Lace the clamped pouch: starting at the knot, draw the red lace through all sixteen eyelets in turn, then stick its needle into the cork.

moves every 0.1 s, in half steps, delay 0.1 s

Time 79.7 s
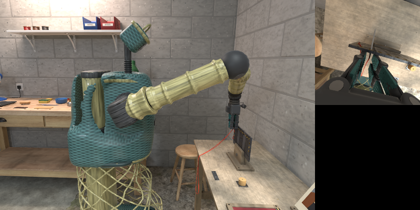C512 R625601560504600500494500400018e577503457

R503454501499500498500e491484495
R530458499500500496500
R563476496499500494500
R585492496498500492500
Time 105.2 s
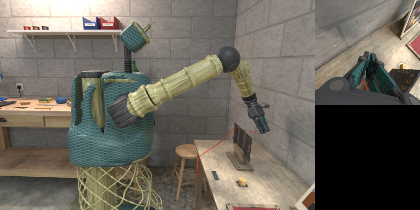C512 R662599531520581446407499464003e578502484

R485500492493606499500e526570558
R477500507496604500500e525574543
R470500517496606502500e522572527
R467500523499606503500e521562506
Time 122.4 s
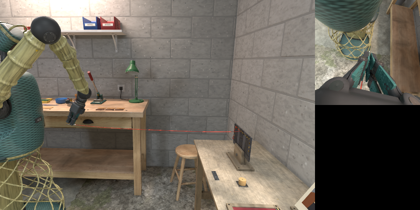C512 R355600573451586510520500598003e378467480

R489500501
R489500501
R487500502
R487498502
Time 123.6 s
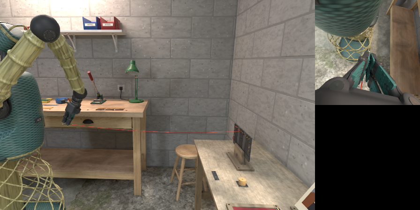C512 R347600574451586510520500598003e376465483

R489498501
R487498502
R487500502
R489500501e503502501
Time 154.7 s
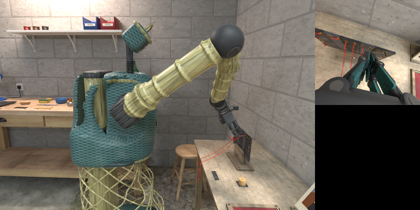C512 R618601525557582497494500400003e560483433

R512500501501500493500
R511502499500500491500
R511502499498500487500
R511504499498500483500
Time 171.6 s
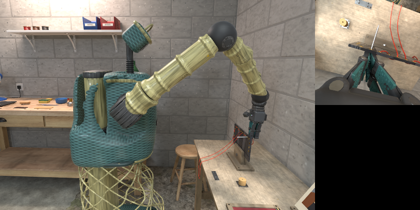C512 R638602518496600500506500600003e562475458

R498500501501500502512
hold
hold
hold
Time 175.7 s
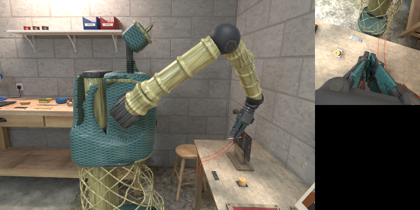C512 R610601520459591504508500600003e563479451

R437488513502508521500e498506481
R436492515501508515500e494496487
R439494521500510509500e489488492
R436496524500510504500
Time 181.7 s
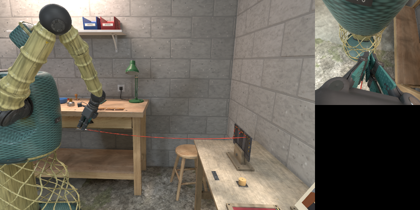C512 R383599548449586511520500598003e397460464

R487500502
R489500501
R489500501
R489500501
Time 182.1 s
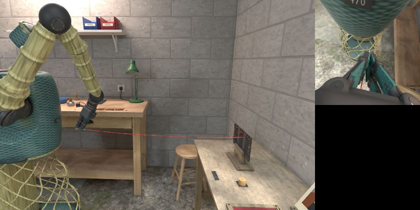C512 R381599548449586511520500598003e397459464

R487498502
R487498502
R489500501
R489500501
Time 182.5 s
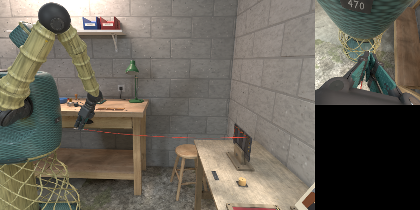C512 R378599548449586511520500598003e396458465

R490500503
R488500503
R487500502
R489500501
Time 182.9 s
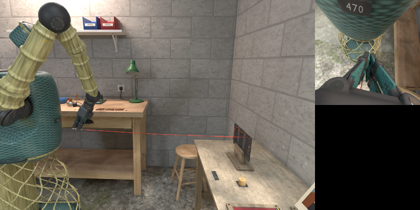C512 R376599549449586511520500598003e396458466

R489498501
R487498502
R487500502
R487500502
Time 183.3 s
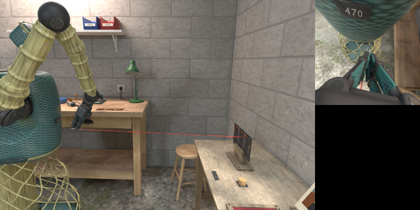C512 R373599549449586511520500598003e395457467

R487500502
R502500499
R506500499
hold
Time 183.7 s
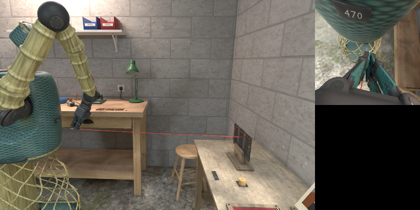C512 R373599549449586511520500598003e395457466

hold
hold
hold
hold
B503500500
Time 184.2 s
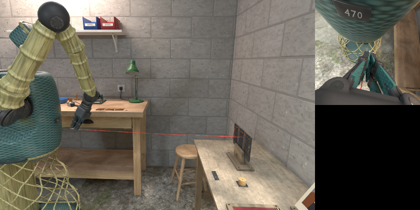C512 R373599549449586511520500598003e395457467

B509500500
B516500500
B523500500
B530500500
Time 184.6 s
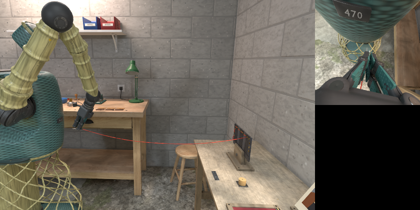C512 R380599548449586511520500598003e402457466

R501500502 B537500500
B543500499
B549500499
B555500500
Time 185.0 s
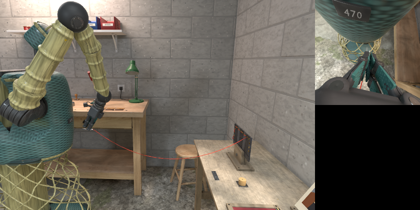C512 R398599548449586511520500598003e420457466

B559500500
B563500500
B566500500
B568500500
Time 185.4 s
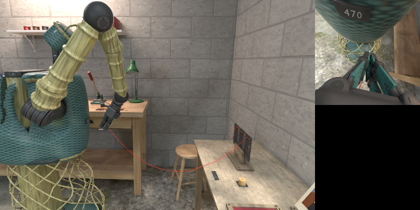C512 R426599546449586511520500598003e448457464

B569500500
B570500500
B571500500
B570500500
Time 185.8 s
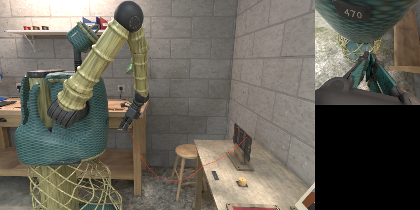C512 R457599545449585511520500598003e479457463

B568500500
B566500500
B563500500
B559500500
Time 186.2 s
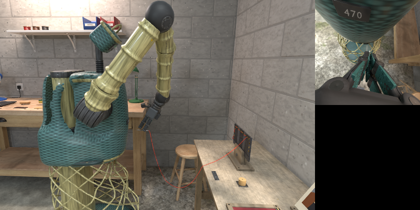C512 R486599544449585511520500598003e508457461

B554500500
B549500500
B544500500
B538500500
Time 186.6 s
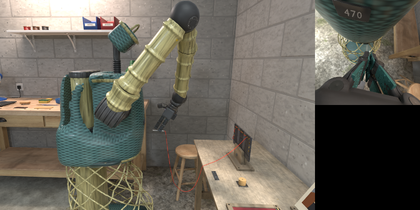C512 R509599543449585511520500598003e530457460

B530500500
B523500500
B517500500
B509500500
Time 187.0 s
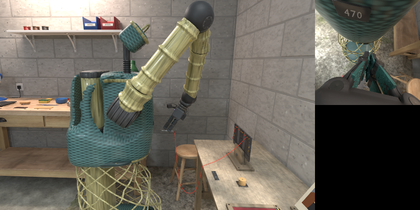C512 R519599542449585511520500598003e541457460

hold
hold
hold
hold
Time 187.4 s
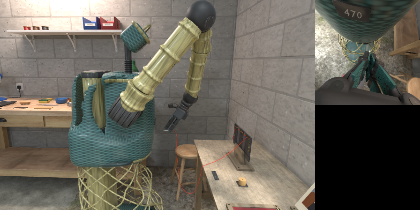C512 R520599542449586511520500598003e542457460

hold
hold
R515498490500488500500
R537498475501472502500
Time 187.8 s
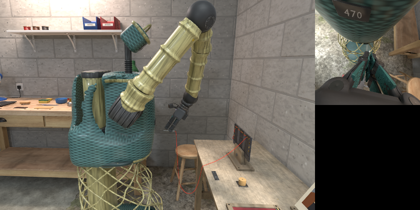C512 R521599541449586509517499599003e542457459

R560498459499454503500
R581498447497438504500
R593498439496428502500e535530499
R600498436496422502500e532528502
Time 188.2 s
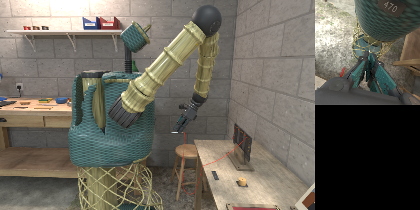C512 R538598530448584486474499597003e548464456

R603498438496418502500e528524515
R604498449496414502500e525520524
R605496464496408500500e521514534
R606496475495402498500e517510539
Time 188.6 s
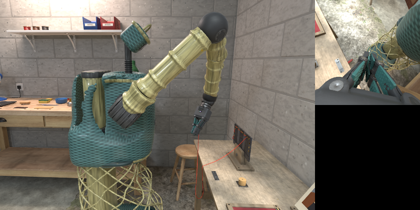C512 R560598518465583456421499562003e554469459

R608496483495400498500e511506532
R606496489495398498500e505502520
R605496491496398497500e501500502
R603498492496398497500e496498482
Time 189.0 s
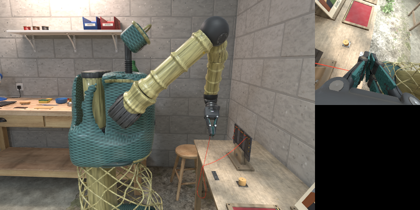C512 R584597515505581442400500491003e556470462

R592500493499396498500e490498461
R581504496499396498500e486502435
R565508497502398499500e485508414
R555512498503400501500e480516396
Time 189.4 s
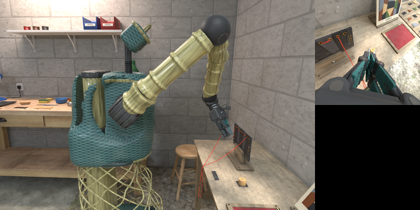C512 R602598513544581461435499424003e554471449

R546512498504408500500e478522391
R541512498505420502500e479528397
R536506500503442501500e483524424
R531502500502466499500e491518453
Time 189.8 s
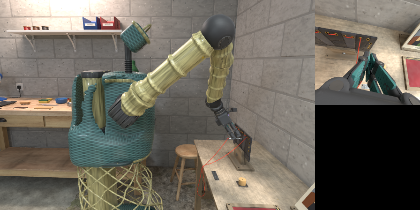C512 R612601513557582492487500401003e550476430

R523500502500484500500
R516498501500494500500
hold
R502500499
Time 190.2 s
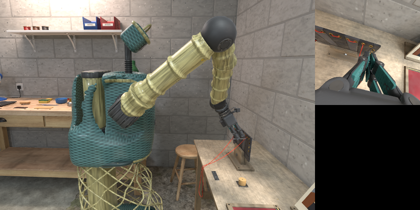C512 R616600513557582496494500400003e550478427

hold
hold
hold
hold
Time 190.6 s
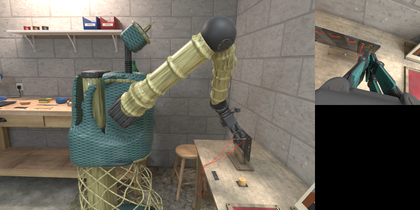C512 R616601512557582496494500400003e550478427

hold
hold
hold
hold
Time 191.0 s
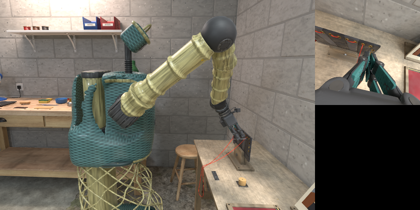C512 R616601513557582496494500400003e550478427

hold
hold
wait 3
R503500501
R508498503
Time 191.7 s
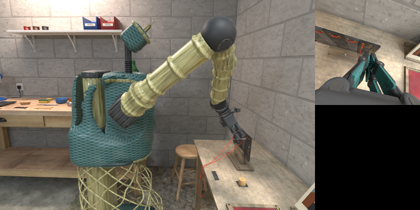C512 R616601513557582496494500400003e550478427

R512498503
R512500501501498497500
R512500501500498496500
R511500499499500494500
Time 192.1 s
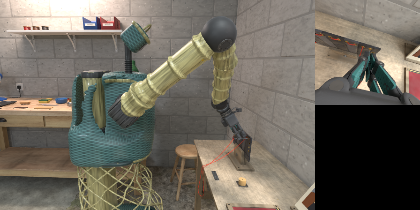C512 R618601513558581497495500400003e551478428

R511502499500502491500
R512502501499500485500
R512504501498500481500
R511504499499500480500
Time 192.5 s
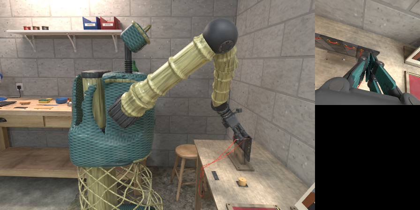C512 R621601513565576496494500400003e553480429

R511504499500500478500e518524496
R511502499499500476500e521528498
R507500501499500480500
R504500503
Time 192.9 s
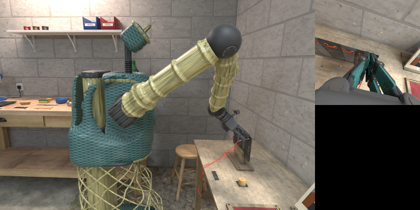C512 R624602512577564496494500400003e557485428

hold
hold
R498500501500500500512
hold
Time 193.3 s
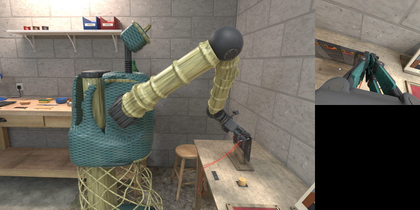C512 R624602512578562496495500400003e557485429

hold
hold
hold
R493498499500500504500
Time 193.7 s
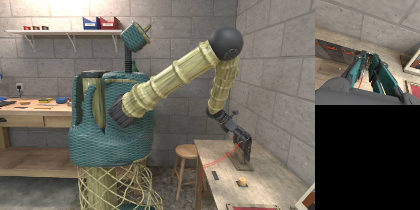C512 R624602513578562496495500400018e557485429

R482498500501500511500
R468504502501500520500
R456514501500500531500e481478498
R453526500501500538500e486486498
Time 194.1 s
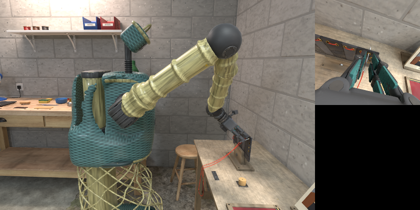C512 R618603513571571496495500400018e554481428

R461532501501500535500e494492501
R479532502502500526500
R496528502
R503520501500500504500
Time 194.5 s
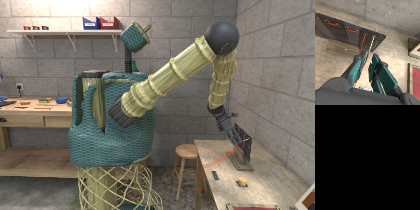C512 R612609513554584497494500400018e554481429

R502508499
hold
hold
hold
